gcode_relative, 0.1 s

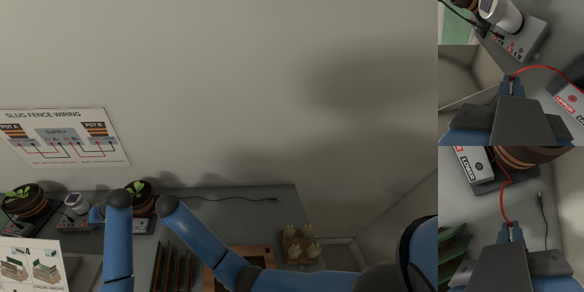R 517 83 925, 33 7 -94, 90 -34 29, 11. L 525 364 960, 11 65 -75, 18 -76 -63, 11. Base. Camera 111 -18 1682, 70 -16 -69, -22 -98 0

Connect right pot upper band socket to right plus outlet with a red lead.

T1 G91 G1 X-0.4 Y27.6 Z6.9 A4.3 B-0.2 C-2.2 S0.1
T2 G91 G1 X8.8 Y12.1 Z-1.9 A-1.8 B-5.2 C2.5 S0.0
